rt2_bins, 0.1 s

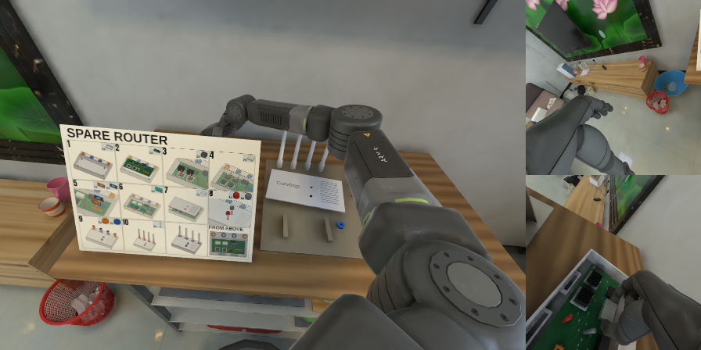R 651 -315 43, 0 0 -100, 90 43 0, 17, tips 15 24 124, 16 68 125, 6 45 62, -10 42 56, -21 41 51. L 298 418 326, 0 0 -100, -98 -17 0, 96, tips 15 12 123, 21 -106 124, 4 -106 125, -13 -107 122, -28 -104 102. Base. Head -39 40. Camera 111 -53 533, 52 -48 -70, -63 -77 7

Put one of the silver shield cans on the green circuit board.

0 128 128 126 128 128 128 249 128 128 128 128 128 128 128 128 128 128 128 128 128 128 128 128 128 128 128 128 128 0 128 128 128 128 128 128 128 128 128 128 128 128 128 128 128 128 128 128 128 128
